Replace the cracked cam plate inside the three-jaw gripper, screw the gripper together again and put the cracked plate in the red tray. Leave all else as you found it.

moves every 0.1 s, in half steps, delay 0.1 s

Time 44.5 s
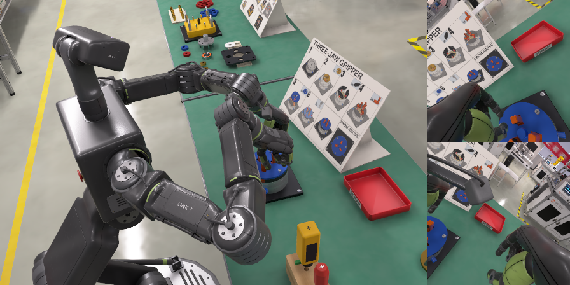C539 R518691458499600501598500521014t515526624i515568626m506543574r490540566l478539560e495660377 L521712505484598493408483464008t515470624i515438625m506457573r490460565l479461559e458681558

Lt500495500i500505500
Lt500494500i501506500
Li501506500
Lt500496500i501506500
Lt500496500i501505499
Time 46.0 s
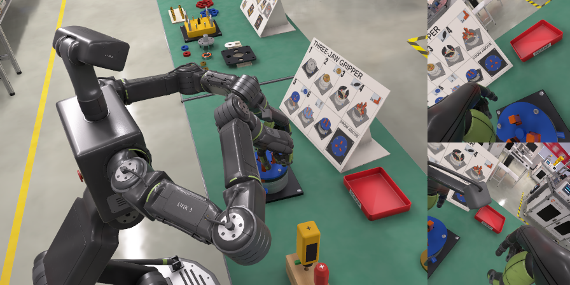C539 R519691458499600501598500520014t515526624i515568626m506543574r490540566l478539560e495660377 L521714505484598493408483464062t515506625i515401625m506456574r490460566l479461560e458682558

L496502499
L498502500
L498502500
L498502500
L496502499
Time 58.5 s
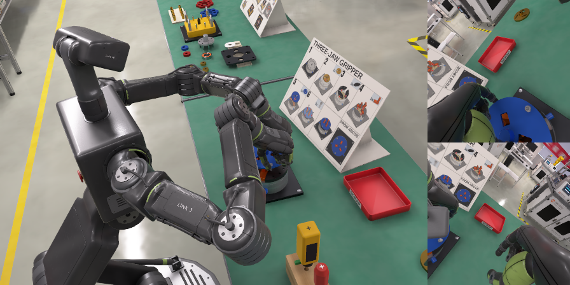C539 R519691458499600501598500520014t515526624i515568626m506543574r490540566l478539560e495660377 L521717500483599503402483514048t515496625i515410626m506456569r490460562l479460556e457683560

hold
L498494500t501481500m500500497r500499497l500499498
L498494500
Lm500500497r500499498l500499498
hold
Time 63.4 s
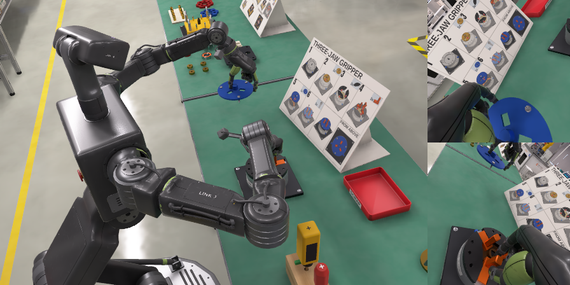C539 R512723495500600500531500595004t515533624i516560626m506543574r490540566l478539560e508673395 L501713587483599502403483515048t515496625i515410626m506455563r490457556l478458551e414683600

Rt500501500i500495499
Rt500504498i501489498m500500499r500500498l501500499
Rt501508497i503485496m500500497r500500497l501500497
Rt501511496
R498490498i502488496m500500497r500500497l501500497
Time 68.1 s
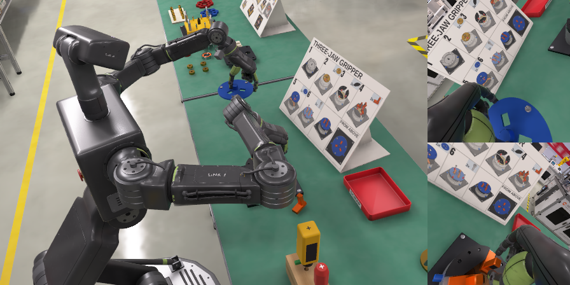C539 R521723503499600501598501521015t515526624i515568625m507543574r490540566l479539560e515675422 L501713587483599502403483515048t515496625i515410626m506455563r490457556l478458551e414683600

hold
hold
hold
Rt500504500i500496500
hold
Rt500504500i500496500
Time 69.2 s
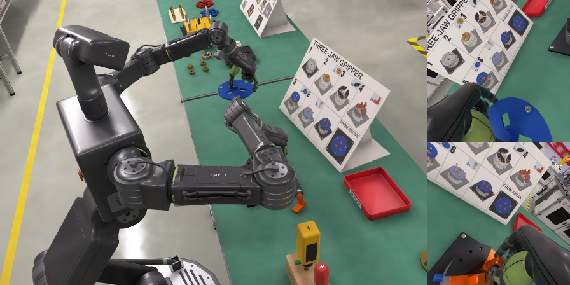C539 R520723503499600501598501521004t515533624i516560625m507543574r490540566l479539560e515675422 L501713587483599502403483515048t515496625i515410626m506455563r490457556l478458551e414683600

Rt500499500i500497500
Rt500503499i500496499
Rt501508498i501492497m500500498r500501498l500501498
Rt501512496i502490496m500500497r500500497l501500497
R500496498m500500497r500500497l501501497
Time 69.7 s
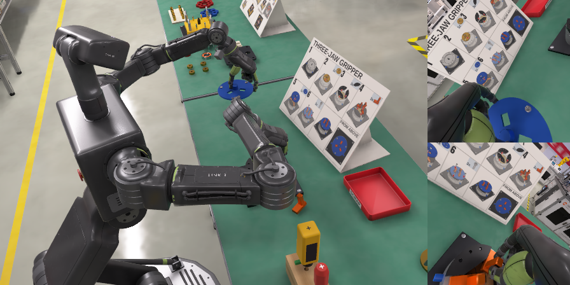C539 R520723503499600501598501521002t515533624i516558625m507543572r490541564l479539558e515675422 L501713587483599502403483515048t515496625i515410626m506455563r490457556l478458551e414683600

R500486498t501512497i502490497m500500497r500500497l501501497
R498474498t501511497m500500497r500500497
R498460498m500500497r500500497l500500498
R504452499t501510497m500500497r500500497l500500498
R523460503501510504500
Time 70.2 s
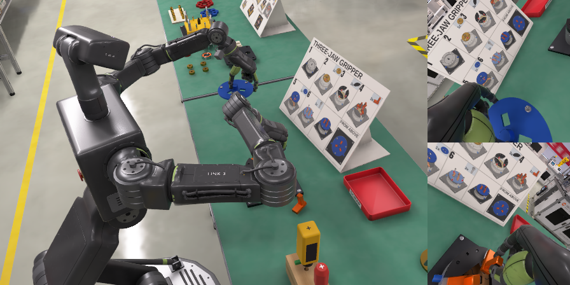C539 R521716503499600501598501521001t515535624i517559626m507543568r490540560l479540554e515671422 L501713587483599502403483515048t515496625i515410626m506455563r490457556l478458551e414683600

R542476508500522508500i501489496m500500497r500501497l500501498
R557492511500528512500
R564504511500532512500
R566510511500532512500m500501498r499501499l500501499
R564510511500532512500
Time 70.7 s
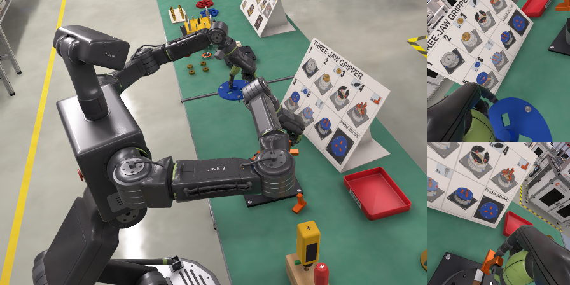C539 R536715506489599502599511496002t515534624i516558625m507544564r490541557l478541552e515670429 L502713587483599502403483515048t515496625i515410626m506455563r490457556l478458551e414683600

R561512510502532512500
R557518509502532510500m500501499r500502499
R547538509502524508500
R534560505501516506500
R518578500500508502500
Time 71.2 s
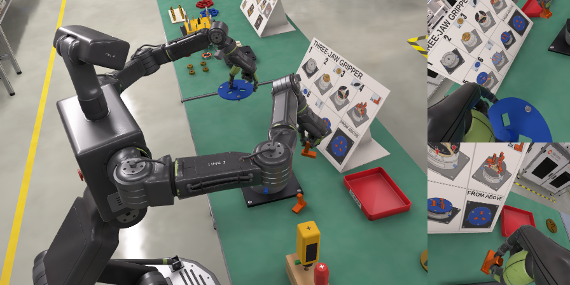C539 R549724510479598507594522472002t515534624i516558625m507545563r490543556l478542551e514674439 L501713587483599502403483515048t515496625i515410626m506455563r490457556l478458551e414683600

R506580499
R500558498
R497530496
R497510496
hold
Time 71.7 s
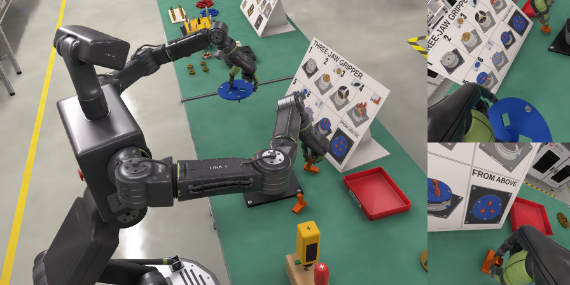C539 R550737510480598507593521471002t515534624i516558625m507545563r490543556l478542551e514681439 L501713587483599502403483515048t515496625i515410626m506455563r490457556l478458551e414683600

hold
hold
hold
R501498496
hold
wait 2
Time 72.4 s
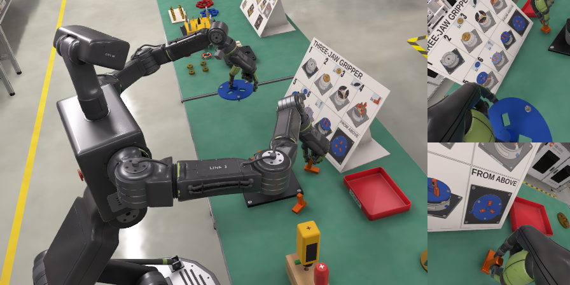C539 R551737509480598507593521471003t515534624i516558625m507545563r490543556l478542551e514681439 L501713587483599502403483515048t515496625i515410626m506455563r490457556l478458551e414683600

R498496498t501505498i501494498
Rt500499500i500499500
R498492498t500498500i500502500
R498482498t500496500i499504500
R497456496t500493500i499509500m500500502r500499502l500499501
R489432496500502500500m500498506r500498505l501498505
R458432494497516496500i500505500m500499504r500499504l500499503
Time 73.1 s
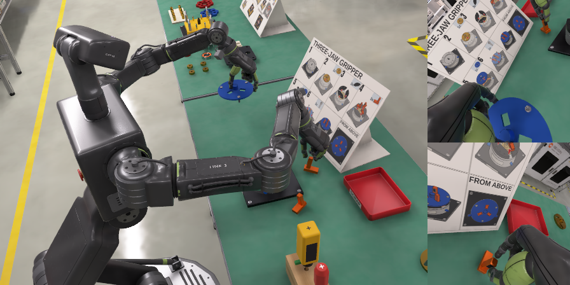C539 R550729509480598507593521470014t515527624i515567626m507545565r490542558l478541553e514677439 L501713587483599502403483515048t515496625i515410626m506455563r490457556l478458551e414683600

R425444493494528491500t500499500m499499507r500497504l501498503
R407456495491534488500r500498504l501498503e500464520
R401460494491536488500m500500505e496444529 Le506498499
R400460492492536489500m500500502l500500502e491430535
R400462490492536489500m500500502r500500502l500500501e485428544
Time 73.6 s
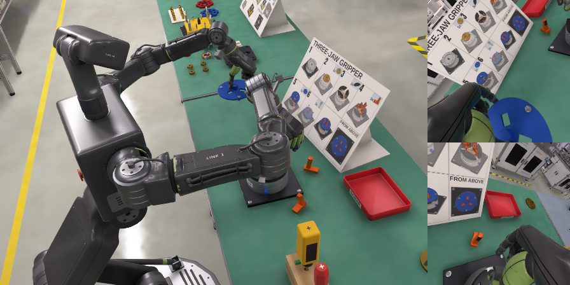C539 R527717508492600506582510443015t515526624i515568626m506543573r490540564l479538558e513664443 L501713587483599502403483515048t515496625i515410626m506455563r490457556l478458551e414683600

R404470491492536489500l500500501e478428552
R412484492492534491500l500500501e474434550
R445516493495520495500r500501501e478454539
R479546496498508498500l500501501e485478528
R495550497e490490520
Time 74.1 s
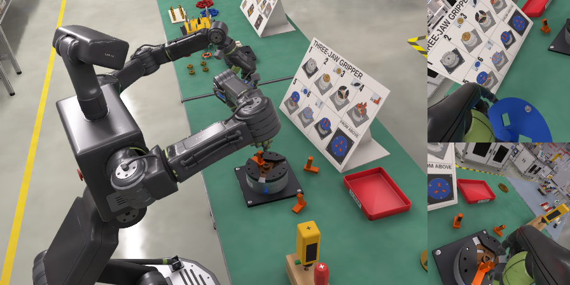C539 R510718507501600501567501426015t515526624i515568626m506543574r490540566l478539559e508650454 L501713588483599502403483515048t515496625i515410626m506455563r490457556l478458551e414683600

R499536496e495500513
R499518496
hold
hold
hold
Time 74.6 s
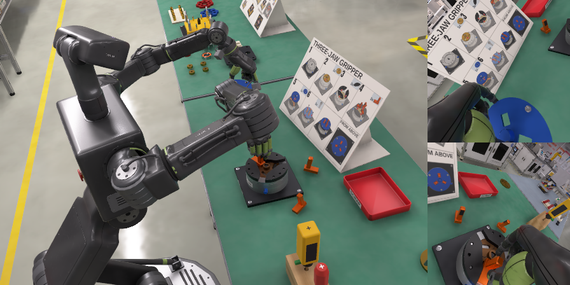C539 R510723506500600501567501426015t515526624i515568626m506543574r490540566l478539560e507650455 L501713587483599502403483515048t515496625i515410626m506455563r490457556l478458551e414683600

Rt500504500i500495500
hold
Rt500504500i500494500
Rt499503500i500494500
Rt500503500i501494500
Rt500503500i501494500
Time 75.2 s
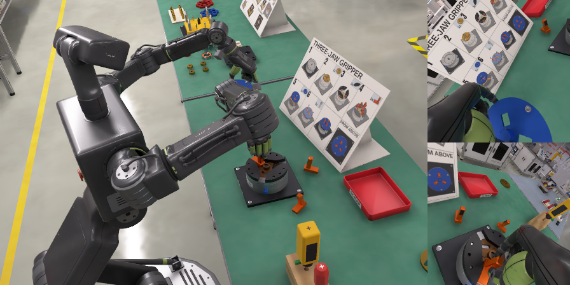C539 R510723506500600501567501426006t515531624i515561626m506543574r490540566l478539560e507650455 L501713587483599502403483515048t515496625i515410626m506455563r490457556l478458551e414683600

Rt500504500i501494500
R498498498t500499500i500498499
Rt500504499i500494498
Rt501508497i502490496m500500497r500500497l501500497
R500498498t501512497i502488496
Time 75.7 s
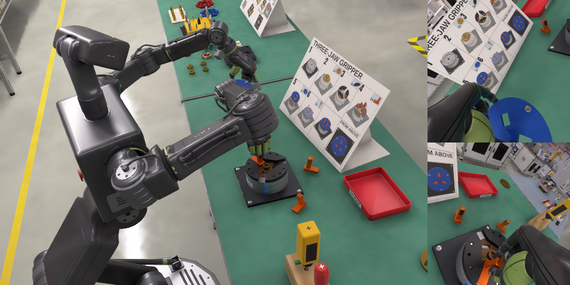C539 R510723506500600501567501426004t515532624i516558626m506543574r490540566l478539560e507650455 L501713587483599502403483515048t515496625i515410626m506455563r490457556l478458551e414683600

R500488498t501511497m500500497r500500497
R497474496i502488496m500500497r500500497l501500498
R497454496i502488496m500500497l501500498e493468493
R491444494m500500497r500500497l500500498e483448497
R455462481493500495500m500500497r500500497l500500498e476448511
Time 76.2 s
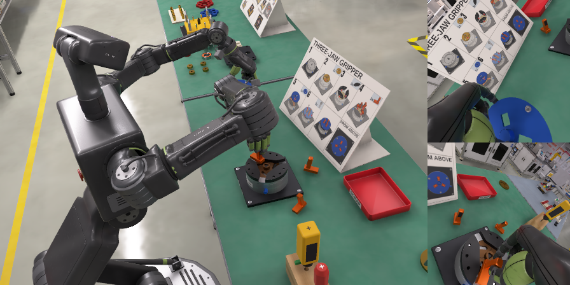C539 R510717506500600501567501426003t515533624i517557626m506544569r490540561l479539555e506643454 L501713587483599502403483515048t515496625i515410626m506455563r490457556l478458551e414683600

R420490468487500488500e464452534
R404508461485500485500t501511497m500500497r500501497l500501498e463466547
R402518459485500487500e466488554
R415540463485500489500e485530556
R432562469488500492500m500501498r499501499l500501499e505580554
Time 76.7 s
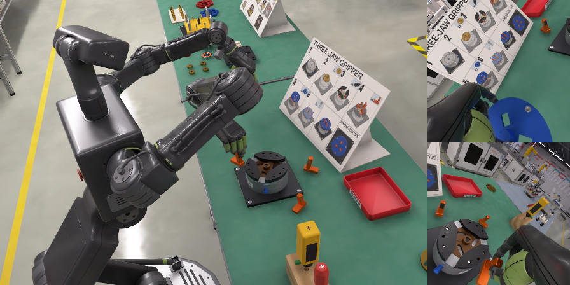C539 R488717497511599490567485427003t515533624i516557626m506544565r490541557l479540552e498638466 L501713588483599502403483515048t515496625i515410626m506455563r490457556l478458551e414683600

R459584482493500495500e526618536
R486590491e528630517
R497568495r500501499l500501499e517596505
R497536496e506552501
R498512498e505522497
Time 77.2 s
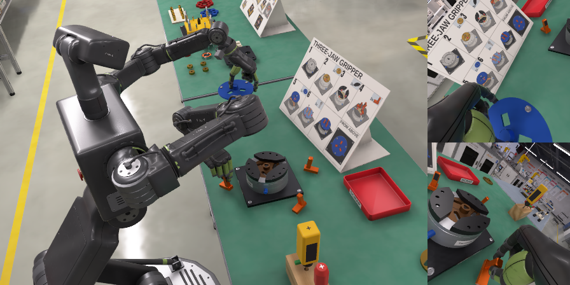C539 R482736494514598485566480427003t515532624i516557626m506545563r490542556l478542551e503664471 L502713587483599502403483515048t515496625i515410626m506455563r490457556l478458551e414683600

hold
hold
hold
hold
hold
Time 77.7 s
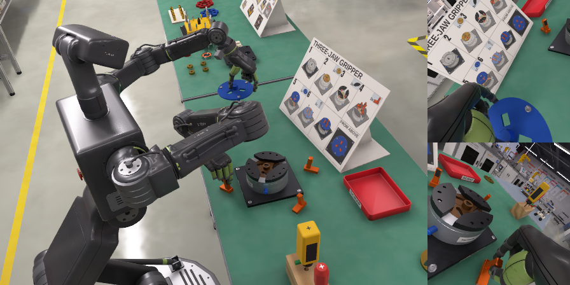C539 R482737494514598486566480427003t515533624i516557626m506545563r490542556l478542551e503665470 L501713587483599502403483515048t515496625i515410626m506455563r490457556l478458551e414683600

R497496496t501509497i501492497
R499494496t500503499i500497499
R500492498t500499500i500501500
R500486498t500497500i500503500
R500460498t500495500i500505500e494454499
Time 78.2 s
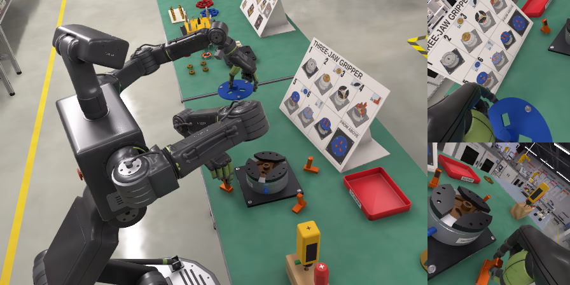C539 R482736494514598486566480427006t515531624i516558626m506545563r490542556l478542551e503664470 L501713587483599502403483515048t515496625i515410626m506455563r490457556l478458551e414683600

R510436498502500502500t500483500i499519499m500498503r500500503l501498502e486408493
R544440495505500505500t500486500i499517500m500497505r500499504l500499503e495396464
R582458491508500509500t500492500m500499507r500498507l501498506e511418434
R602474489511500512500m500500506r500500504l500499503e524456417
R608480490513500512500m500501506r500500504l501498503
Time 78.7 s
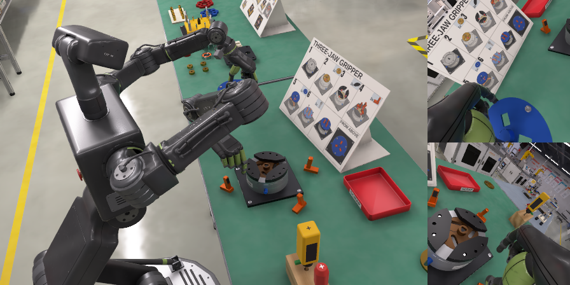C539 R496724494508599491567488427028t515517624i515576626m506543570r490541562l478540556e504643458 L501713587483599502403483515048t515496625i515410626m506455563r490457556l478458551e414683600

R608482490512500510500r500500502l501499503
R602486491512500508500r500500502
R584504493509500506500r500500502
R560524494507500505500
R532534495r500499501l500500501
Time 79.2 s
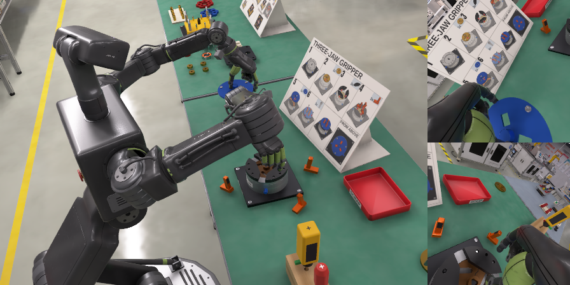C539 R521724492500600500567501426028t515517624i515577626m506543574r490541565l479539559e509645442 L501713587483599502403483515048t515496625i515410626m506455563r490457556l478458551e414683600

R510536498502500500500
R500528498
R498520498
R497510496
hold
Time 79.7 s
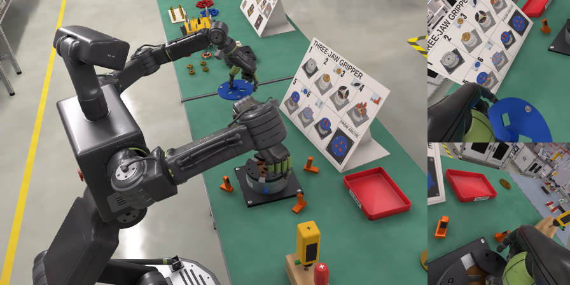C539 R522731492500600501567501426027t515518624i515577626m506543574r490540566l479539560e511649443 L501713587483599502403483515048t515496625i515410626m506455563r490457556l478458551e414683600

hold
Rt500499500
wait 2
R498500498
hold
Rt500498501
hold
Rt500497501
Rt500497500
Rt500506500i500494500
hold
Ri500494500
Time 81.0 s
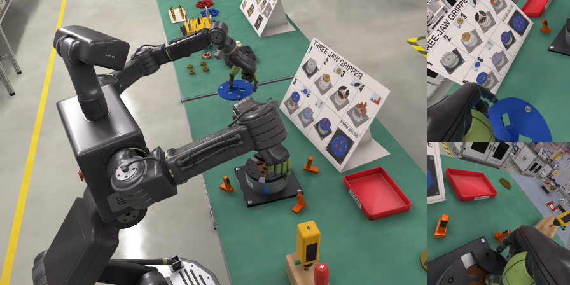C539 R522731493499600501567501426022t515520625i515572626m506543574r490540566l479539560e511650443 L501713587483599502403483515048t515496625i515410626m506455563r490457556l478458551e414683600

Rt500500499i500494499
Rt500505499i500496499
Rt501510498i501492498m500500499r500500498l500501498
Rt501516497i501489498m500500497r500500497l501500497
Rt501516496i501488497r500500497l501500497
R500492498m500500497r500500497l501500497
R499482496t501515497m500500497r500500497
